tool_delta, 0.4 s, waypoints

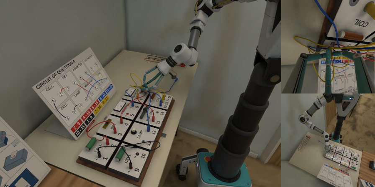R 12 640 915, -70 71 -6, -40 -46 -80, 14, tips 0 0 196, 12 15 197, 18 -10 178. Base. Camera 711, 0 60 80, 100 0 0

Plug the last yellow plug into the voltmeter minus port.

R501499502500500499510t500495504i509505500m499500500 B500499500
